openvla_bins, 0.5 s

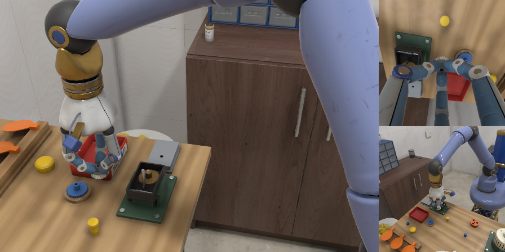R -158 66 746, 1 81 59, -84 -31 45, 8, tips 0 -12 145, 10 5 145, -11 7 147. Camera 600, -1 -80 -60

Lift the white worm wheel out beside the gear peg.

124 164 154 128 150 144 0 128 128 128 128 128 128 128 128 128
